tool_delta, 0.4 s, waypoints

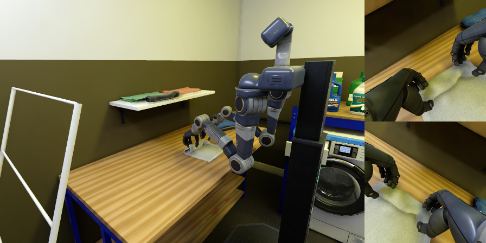R 150 488 1266, -16 98 -14, -81 -5 58, 37, tips 15 21 124, 21 72 125, 4 72 125, -12 73 121, -28 75 109. L 60 490 1161, 12 98 18, 69 5 -72, 36, tips 15 -21 125, 21 -72 126, 4 -72 126, -13 -72 122, -28 -75 109. Base. Camera 1354, -1 28 96, 100 3 0

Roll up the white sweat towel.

R497522503504500500501t500501500i500500500m500500500r500500500l500500500 L497478502496500500499t500500500i500499500m500500500r500500500l500500499
